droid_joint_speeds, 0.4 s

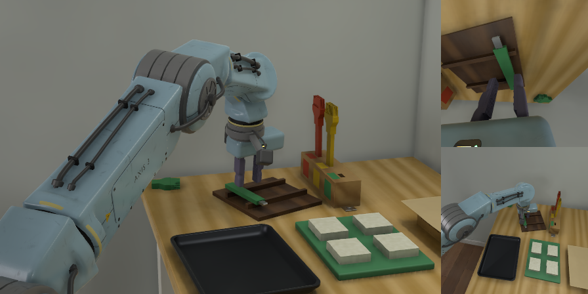R joints 3 62 9 44 -26 82 -77, 774 11 57, 8 9 -99, -82 58 -1, 28. Torso joints 454. Camera -421 -431 528, 88 36 -31, 37 -93 -1

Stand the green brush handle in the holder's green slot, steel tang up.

[0.07, 0.00, 0.14, 0.05, -0.06, -0.07, 0.07, 0.61, -0.001]
